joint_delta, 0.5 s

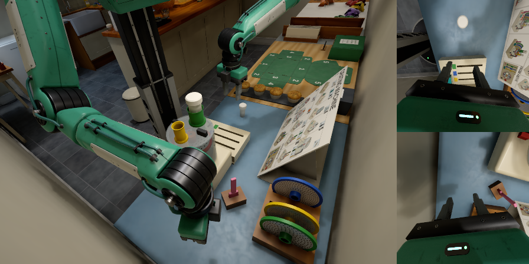R joints 29 17 -32 72 28 -90 -22, 620 -225 171, 0 0 -100, -70 71 0, 50. L joints 54 43 -113 124 39 -71 12, 292 167 192, 0 0 -100, 99 12 0, 52. Torso joints 945. Base. Camera 778 -278 628, -64 34 -69, 58 81 -13

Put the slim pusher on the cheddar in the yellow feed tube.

R500500500500500500500500 L443589451430406636465500 B500500500
